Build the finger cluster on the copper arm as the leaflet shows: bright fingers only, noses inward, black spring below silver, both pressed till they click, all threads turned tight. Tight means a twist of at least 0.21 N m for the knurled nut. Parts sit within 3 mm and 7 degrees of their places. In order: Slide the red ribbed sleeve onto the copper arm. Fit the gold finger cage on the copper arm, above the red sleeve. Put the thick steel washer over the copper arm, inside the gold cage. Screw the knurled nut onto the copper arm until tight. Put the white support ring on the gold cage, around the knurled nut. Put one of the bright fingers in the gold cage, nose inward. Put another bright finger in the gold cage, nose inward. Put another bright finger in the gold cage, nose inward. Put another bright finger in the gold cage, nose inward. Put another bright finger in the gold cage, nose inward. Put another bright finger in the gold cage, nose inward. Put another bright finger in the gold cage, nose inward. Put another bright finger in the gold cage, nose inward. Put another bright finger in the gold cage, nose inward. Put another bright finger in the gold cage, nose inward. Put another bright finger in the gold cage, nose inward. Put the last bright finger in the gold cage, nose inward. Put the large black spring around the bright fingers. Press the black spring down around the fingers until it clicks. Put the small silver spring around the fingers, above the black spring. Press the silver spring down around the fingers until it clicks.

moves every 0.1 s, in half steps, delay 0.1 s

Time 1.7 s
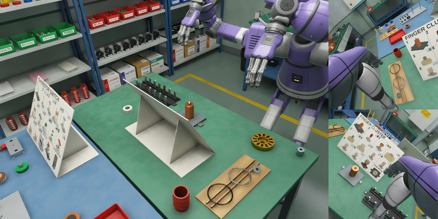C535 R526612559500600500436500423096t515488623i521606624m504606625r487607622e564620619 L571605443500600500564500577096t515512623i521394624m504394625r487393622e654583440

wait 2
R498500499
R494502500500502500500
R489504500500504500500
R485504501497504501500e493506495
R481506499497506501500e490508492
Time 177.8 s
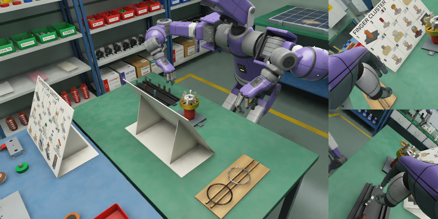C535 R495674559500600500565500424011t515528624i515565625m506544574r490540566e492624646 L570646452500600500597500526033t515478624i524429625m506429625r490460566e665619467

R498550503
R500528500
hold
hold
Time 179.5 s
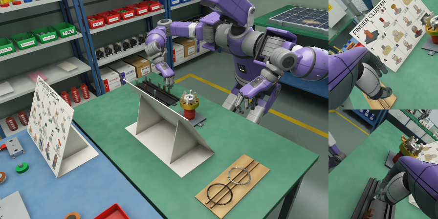C535 R494675559500600500559500419002t515534624i516558625m506544571r490541562e493624648 L570646452500600500597500525033t515478624i524429625m506429625r490460566e665618467

R508390486500578500500m500500497r500500497
R518406471500582500500
R525424455500582500500m500500497r500501497e482472475 Le500502500
R531444442498580499500
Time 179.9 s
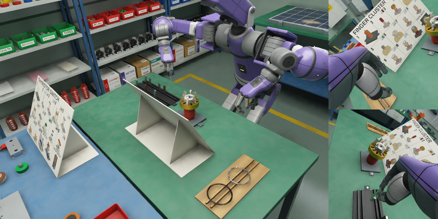C535 R497653555499600501507501400002t515535624i516558625m506544568r490541559e496619652 L570646452500600500597500525033t515478624i524429625m506429625r490460566e665618467

R537458436498578499500
R539468432498580499500m500500497r500501498
R540468426498584499500e456436346
R543468421498588499500e475420318
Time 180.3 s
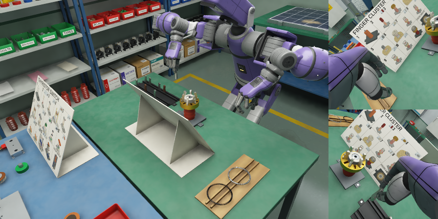C535 R505644541500600500449500414002t515535624i516558625m506544564r490542557e487611634 L570646452500600500597500526033t515478624i524429625m506429625r490460566e665619467

R546470418500590500500e505414304
R549468415499592502500e544400304
R550466414501594503500e573402322
R550476414502592501500e596418343
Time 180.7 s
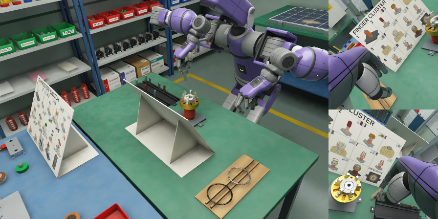C535 R517636520499600500403499475002t515535624i516558625m507544563r490542556e492587584 L570646452500600500597500526033t515478624i524429625m506429625r490460566e665619467

R551504412500588500500e602454356
R546532418499580502500e599480376
R526564450499550502500t502511497m500501499r500501500e558510421
R510578480497524501500e517530457
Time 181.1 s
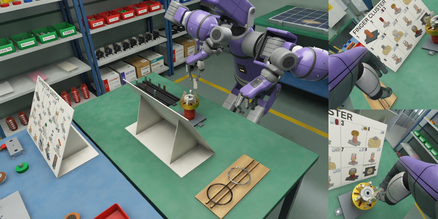C535 R525640505498600501404498527002t515535624i516558625m507544563r490542556e509580561 L570646452500600500597500526033t515478624i524429625m506429625r490460566e665619467

R501568498498508499500e497532477
R500550500
R500524500
hold
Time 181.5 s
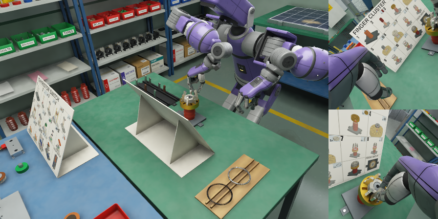C535 R526653504499600500406499533002t515535624i516558625m507545562r490543556e510587554 L570646452500600500597500525033t515478624i524429625m506429625r490460566e665619467

R500500500
hold
hold
R499502502500504500500
R498506503500508500500
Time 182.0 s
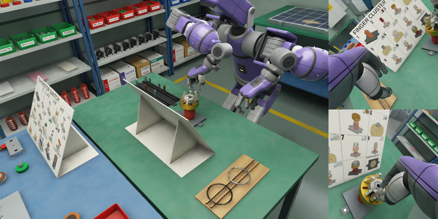C535 R526653503499600500406499533002t515535624i516558625m507545562r490543556e510587554 L570646452500600500597500525033t515478624i524429625m506429625r490460566e665619467

R499508502
R500506500
R500508500
R500508500
